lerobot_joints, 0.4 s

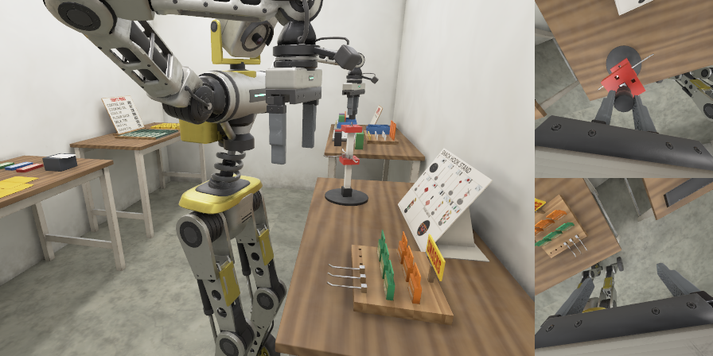R joints -11 123 24 115 123 -85 34, 348 -319 1165, 0 0 -100, 0 -100 0, 110. L joints 33 125 -50 88 120 -81 -44, 222 623 1121, 1 0 -100, -28 -96 0, 30. Torso joints 472. Base. Camera 541 -782 1277, -44 84 -31, 89 46 -1
{"right_j1.pos": -11.3, "right_j2.pos": 122.8, "right_j3.pos": 24.2, "right_j4.pos": 115.5, "right_j5.pos": 123.4, "right_j6.pos": -85.1, "right_j7.pos": 34.4, "right_grip.pos": 100, "left_j1.pos": 32.8, "left_j2.pos": 124.9, "left_j3.pos": -49.6, "left_j4.pos": 88.4, "left_j5.pos": 119.7, "left_j6.pos": -80.6, "left_j7.pos": -44.2, "left_grip.pos": 28, "t1.pos": 472.4, "forward.pos": 0.0, "left.pos": 0.0, "turn_left.pos": 0.0}

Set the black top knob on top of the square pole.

{"right_j1.pos": -11.3, "right_j2.pos": 122.9, "right_j3.pos": 24.3, "right_j4.pos": 115.5, "right_j5.pos": 123.4, "right_j6.pos": -85.1, "right_j7.pos": 34.4, "right_grip.pos": 100, "left_j1.pos": 33.3, "left_j2.pos": 124.2, "left_j3.pos": -51.3, "left_j4.pos": 89.2, "left_j5.pos": 119.0, "left_j6.pos": -78.8, "left_j7.pos": -43.9, "left_grip.pos": 22, "t1.pos": 472.5, "forward.pos": -0.1, "left.pos": 0.0, "turn_left.pos": 0.0}
